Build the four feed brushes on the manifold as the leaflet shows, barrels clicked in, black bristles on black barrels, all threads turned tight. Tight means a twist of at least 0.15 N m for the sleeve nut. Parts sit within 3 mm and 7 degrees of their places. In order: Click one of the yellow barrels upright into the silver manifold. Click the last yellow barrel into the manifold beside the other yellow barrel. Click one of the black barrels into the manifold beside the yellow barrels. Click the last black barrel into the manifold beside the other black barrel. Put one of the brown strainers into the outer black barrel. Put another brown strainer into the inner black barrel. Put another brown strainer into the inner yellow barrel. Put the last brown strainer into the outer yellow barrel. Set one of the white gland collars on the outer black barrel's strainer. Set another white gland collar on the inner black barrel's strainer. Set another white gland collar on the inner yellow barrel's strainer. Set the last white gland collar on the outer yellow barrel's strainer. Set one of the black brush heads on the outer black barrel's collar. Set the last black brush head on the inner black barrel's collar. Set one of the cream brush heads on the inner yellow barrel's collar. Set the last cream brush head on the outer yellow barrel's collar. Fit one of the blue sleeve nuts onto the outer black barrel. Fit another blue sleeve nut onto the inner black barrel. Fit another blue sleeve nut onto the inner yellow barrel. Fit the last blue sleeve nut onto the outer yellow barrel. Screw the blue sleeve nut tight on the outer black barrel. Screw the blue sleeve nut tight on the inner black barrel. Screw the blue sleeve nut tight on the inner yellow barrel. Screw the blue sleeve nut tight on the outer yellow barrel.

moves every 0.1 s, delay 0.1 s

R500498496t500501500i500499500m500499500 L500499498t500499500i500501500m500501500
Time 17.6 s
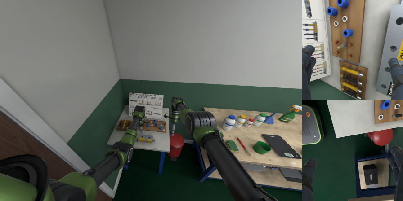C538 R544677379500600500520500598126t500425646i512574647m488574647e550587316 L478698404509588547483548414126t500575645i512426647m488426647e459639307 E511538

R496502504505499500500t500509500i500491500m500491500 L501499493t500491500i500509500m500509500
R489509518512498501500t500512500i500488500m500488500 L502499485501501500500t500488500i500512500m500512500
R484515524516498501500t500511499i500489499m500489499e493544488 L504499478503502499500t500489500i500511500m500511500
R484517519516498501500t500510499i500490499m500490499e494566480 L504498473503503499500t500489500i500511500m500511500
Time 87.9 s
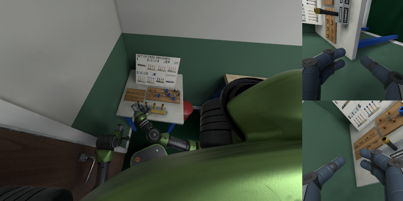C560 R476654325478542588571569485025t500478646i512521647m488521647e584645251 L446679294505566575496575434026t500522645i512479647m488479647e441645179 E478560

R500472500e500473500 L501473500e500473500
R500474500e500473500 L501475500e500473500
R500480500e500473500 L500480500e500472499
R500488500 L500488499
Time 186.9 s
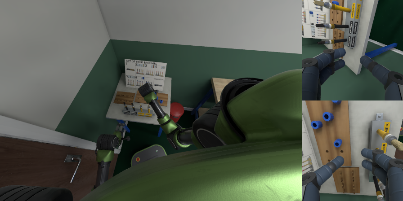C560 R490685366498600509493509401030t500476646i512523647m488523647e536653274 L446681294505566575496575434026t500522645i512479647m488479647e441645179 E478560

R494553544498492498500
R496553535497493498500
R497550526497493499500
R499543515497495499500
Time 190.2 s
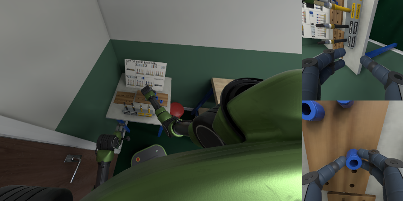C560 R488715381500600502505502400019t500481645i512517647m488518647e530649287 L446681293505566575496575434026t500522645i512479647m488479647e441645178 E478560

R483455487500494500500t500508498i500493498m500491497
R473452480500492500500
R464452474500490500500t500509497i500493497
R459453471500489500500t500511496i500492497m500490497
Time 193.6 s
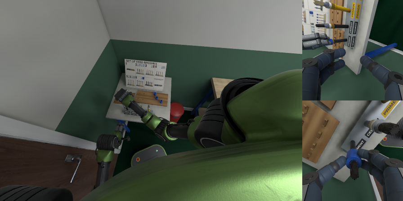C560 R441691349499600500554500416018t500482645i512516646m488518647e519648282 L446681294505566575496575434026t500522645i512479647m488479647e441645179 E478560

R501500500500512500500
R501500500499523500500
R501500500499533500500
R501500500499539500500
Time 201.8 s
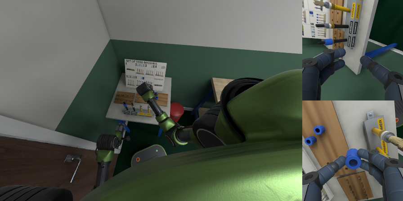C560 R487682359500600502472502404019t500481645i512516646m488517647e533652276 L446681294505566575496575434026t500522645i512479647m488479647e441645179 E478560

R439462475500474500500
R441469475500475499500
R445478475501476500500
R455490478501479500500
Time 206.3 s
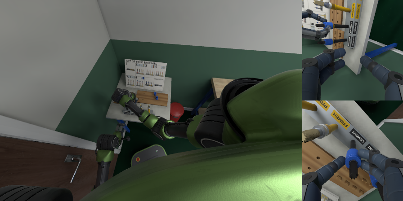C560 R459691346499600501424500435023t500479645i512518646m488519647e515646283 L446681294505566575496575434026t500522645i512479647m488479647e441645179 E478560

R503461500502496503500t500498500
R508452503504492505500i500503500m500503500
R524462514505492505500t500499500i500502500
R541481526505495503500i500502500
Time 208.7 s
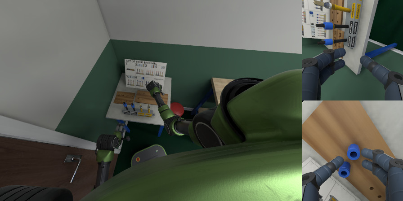C560 R513711383502600502433503426031t500475645i512523646m488524647e533649289 L446681293505566575496575434026t500522645i512479647m488479647e441645178 E478560

R501518498
R501520499
R501516499
R500509499
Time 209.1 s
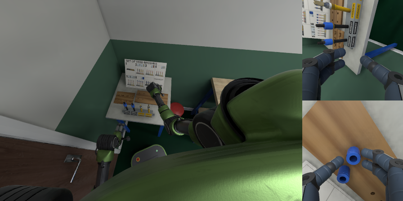C560 R513718383502600502433503426031t500475645i512523646m488524647e533649290 L446681293505566575496575434026t500522645i512479647m488479647e441645178 E478560

hold
hold
hold
hold
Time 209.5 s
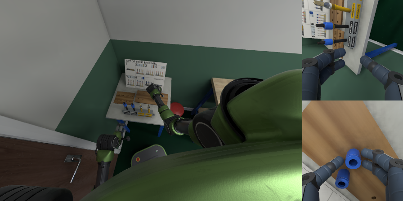C560 R513719383502600502433503426031t500475645i512523646m488524647e533649290 L446681293505566575496575434026t500522645i512479647m488479647e441645178 E478560

Rt500504500i500496500m500495500
hold
Ri500496500m500495500
Rt500504500i500495500m500495500
Rm500495500
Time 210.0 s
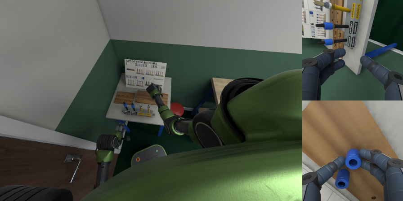C560 R513719383502600502433503426022t500479645i512519646m488519647e533649290 L446681293505566575496575434026t500522645i512479647m488479647e441645178 E478560

Rt500499500i500495500m500500499
Ri500498500m500500499
Rt500505498i500498499m500495498
Rt500510497i500496498m500492498
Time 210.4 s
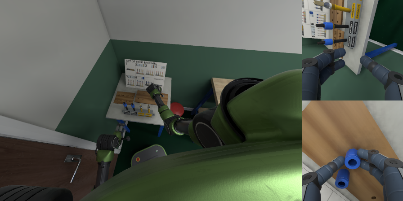C560 R513719383502600502433503426021t500479645i512516647m488518646e533649290 L446681293505566575496575434026t500522645i512479647m488479647e441645178 E478560

hold
R501494499
R501485499500499500500t500507498
R497471496500496501500
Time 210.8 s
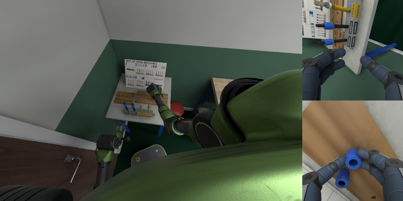C560 R513717383502600502433503426019t500481645i512517646m488518647e533649290 L446681293505566575496575434026t500522645i512479647m488479647e441645178 E478560

R491458489500491501500
R483450479500485501500
R474447468499481501500
R467447462499478501500t500508498i500494498m500491497
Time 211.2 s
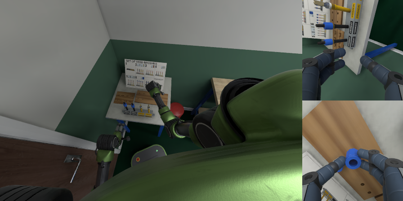C560 R508703378501600502444502417019t500481645i512517646m488518647e534651283 L446681293505566575496575434026t500522645i512479647m488479647e440645178 E478560

R462449458500477501500t500509497i500493498m500490497
R461450457500476500500t500510497
R460450457500475500500
R460450458501473500500
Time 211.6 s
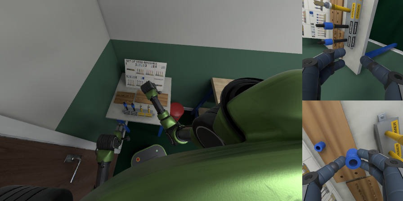C560 R496686364500600503468502405019t500481645i512516646m488517647e535652276 L446681294505566575496575434026t500522645i512479647m488479647e441645179 E478560

R460451457501472500500
R461458458501472500500
R462469459501473500500
R468485465500476500500
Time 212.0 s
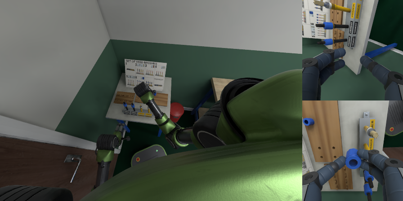C560 R482672351499600504499504400019t500481645i512516646m488517647e535653272 L446681294505566575496575434026t500522645i512479647m488479647e441645179 E478560

R476500473499480499500
R486508483499486499500
hold
R498504496
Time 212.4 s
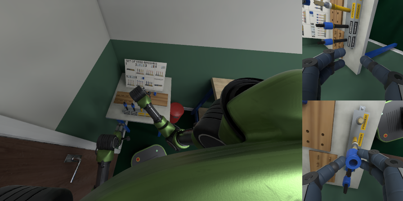C560 R476673344500600504517504402019t500481645i512516646m488517647e536653270 L446681294505566575496575434026t500522645i512479647m488479647e441645179 E478560

hold
hold
hold
R501507499498500501500
R502516499497500502500
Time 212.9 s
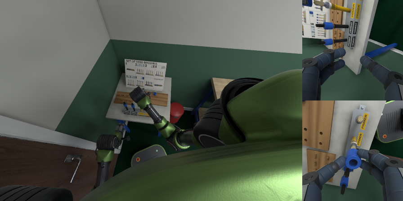C560 R476673344499600503518503402019t500481645i512516646m488517647e536653270 L446681294505566575496575434026t500522645i512479647m488479647e441645179 E478560

R502524500
R501528500
R501529500
R501529499
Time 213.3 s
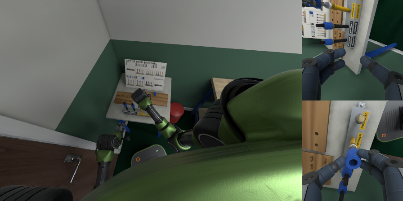C560 R476682344498600501518501402019t500481645i512516646m488517647e538654268 L446681294505566575496575434026t500522645i512479647m488479647e441645179 E478560

R501527499
R500523499
R500515499
hold
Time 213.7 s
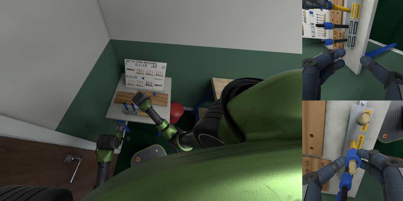C560 R476690344498600501518501402019t500481645i512516646m488517647e539654267 L446681294505566575496575434026t500522645i512479647m488479647e441645179 E478560

Rt500509497m500489496
hold
hold
R501500500500505500500
R501500500500512500500
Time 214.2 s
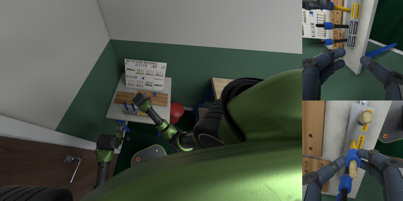C560 R476691344498600501517501401019t500481645i512516646m488517646e539654267 L446681294505566575496575434026t500522645i512479647m488479647e441645179 E478560

R501500500500524500500
R500500500499534500500
R500501500499542500500
R500501500499545500500
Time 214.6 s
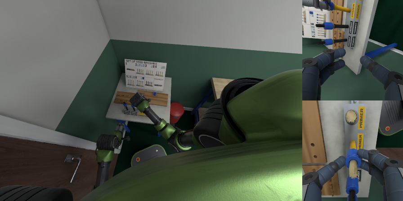C560 R476691344498600500484500401018t500481645i512516646m488517646e536653269 L446681294505566575496575434026t500522645i512479647m488479647e441645179 E478560

R501500500500546500500
R501500500500545499500
R501500500500541499500
R501500500500534499500
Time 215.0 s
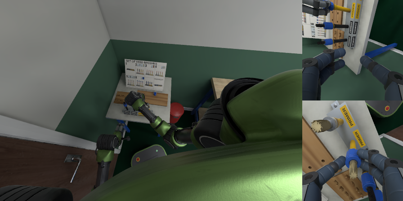C560 R476691344498600501438500421018t500481645i512516646m488517646e530652274 L446681294505566575496575434026t500522645i512479647m488479647e441645179 E478560

R501500499500523500500
hold
hold
hold
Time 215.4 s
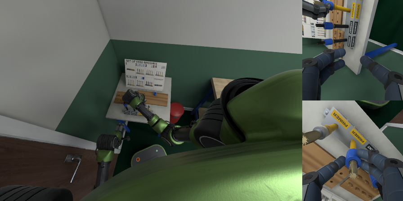C560 R476691344498600501424500435019t500481645i512516646m488517646e528651276 L446681294505566575496575434026t500522645i512479647m488479647e441645179 E478560

hold
Rt500507498i500495498m500492497
R501500500500499500500t500502499i500498499m500497499
Rt500499500i500501500m500501500
R501499500500500500500t500498500i500502500m500502500
R501491499t500497500i500503500m500503500
